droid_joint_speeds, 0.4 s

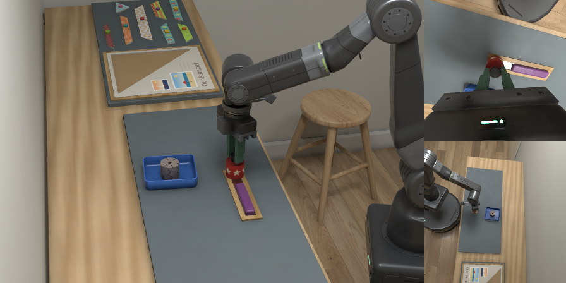R joints -5 26 86 0 68 -32, 522 -22 81, 0 0 -100, -60 80 0, 25. Torso joints 349. Camera 407 1425 1047, 10 -84 -54, -99 -13 1

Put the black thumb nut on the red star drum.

[0.01, 0.00, -0.01, 0.01, 0.00, 2.07, 1.00, 0.000]
